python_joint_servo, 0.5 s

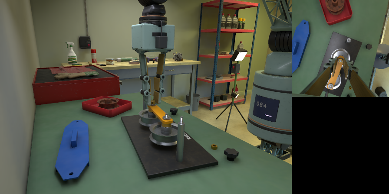R joints 0 39 102 0 38 -93, 803 -3 124, 0 0 -100, -100 -4 0, 26. Torso joints 160. Camera 1119 573 314, -43 -86 -28, -89 45 0
arm.servo_j([0.004, 0.684, 1.788, 0.003, 0.670, -1.619])
arm.gripper.move(0.026)
torso.move(0.160)

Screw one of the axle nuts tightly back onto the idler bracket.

arm.servo_j([0.004, 0.685, 1.787, 0.001, 0.672, -2.279])
